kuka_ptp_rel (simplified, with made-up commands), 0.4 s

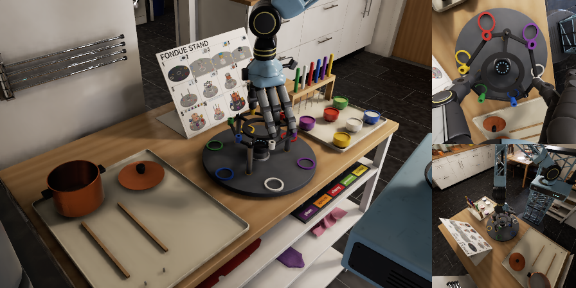R joints 60 50 59 116 -58 53 -119, 605 -167 169, -5 -2 -100, -88 48 3, 122, tips 0 -74 176, 30 122 159, 0 71 178, -30 124 158. Torso joints 644. Camera 71 637 727, 55 -61 -57, -74 -67 0

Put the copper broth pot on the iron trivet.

PTP_REL {A1 -0.37, A2 -0.56, A3 0.59, A4 -0.15, A5 0.83, A6 0.52, A7 0.13}
GRIP(128.1)
SET_thumb({thumb_x 0.0, thumb_y -4.5, thumb_z 0.1})
SET_index({index_x 0.0, index_y 1.0, index_z -0.6})
SET_middle({middle_x 0.0, middle_y 4.9, middle_z 0.1})
SET_ring({ring_x 0.0, ring_y 1.7, ring_z -1.6})
